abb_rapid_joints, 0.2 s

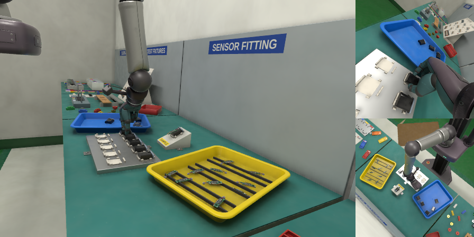R joints 11 72 0 98 -112 -40 15, 429 42 832, 0 0 -100, 0 100 0, 15, tips 15 25 124, 15 66 125, 6 45 63, -10 42 56, -22 42 51. Torso joints 864. Base. Camera 208 -797 1096, 46 86 -23, 89 -46 7
MoveAbsJ [10.7,72.4,0.0,98.3,-112.3,-39.6,14.5], vmax, fine, tool0;
g_MoveTo 15.0;
Set_thumb [15.3,25.4,124.1];
Set_index [15.3,66.1,125.4];
Set_middle [6.4,44.6,63.1];
Set_ring [-10.0,42.4,56.0];
Set_little [-21.7,41.5,51.3];
Set_torso [864.1];
Set_base [0.0,0.0,0.0];

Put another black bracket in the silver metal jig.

MoveAbsJ [10.7,72.5,0.0,98.2,-112.3,-39.6,14.5], vmax, fine, tool0;
g_MoveTo 18.0;
Set_thumb [15.3,22.4,124.1];
Set_index [15.4,69.1,125.4];
Set_middle [6.4,44.1,63.7];
Set_ring [-10.1,42.6,55.6];
Set_little [-21.1,40.7,52.2];
